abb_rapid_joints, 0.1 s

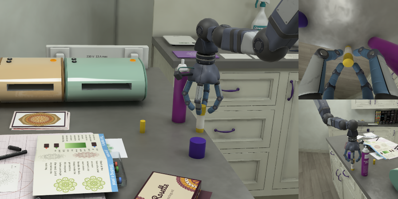R joints -19 28 67 -4 -94 53, 431 155 83, 0 0 -100, 86 -50 0, 42, tips 0 -29 147, 29 0 146, 0 29 147, -29 0 146. Torso joints 603. Base. Camera -1001 613 619, 93 -19 -33, -18 -98 5
MoveAbsJ [-19.4,28.0,66.6,-3.6,-94.4,53.1], vmax, fine, tool0;
g_MoveTo 41.8;
Set_thumb [0.0,-28.8,146.8];
Set_index [28.9,-0.5,146.1];
Set_middle [-0.5,28.9,146.8];
Set_ring [-28.9,0.3,146.3];
Set_torso [603.4];
Set_base [0.0,0.0,0.0];

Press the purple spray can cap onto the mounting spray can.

MoveAbsJ [-19.7,27.3,70.9,-3.0,-97.6,52.8], vmax, fine, tool0;
g_MoveTo 49.6;
Set_thumb [0.0,-33.8,146.8];
Set_index [33.9,-0.5,147.1];
Set_middle [-0.5,33.9,146.8];
Set_ring [-33.9,0.3,147.3];
Set_base [-0.1,-0.1,0.0];
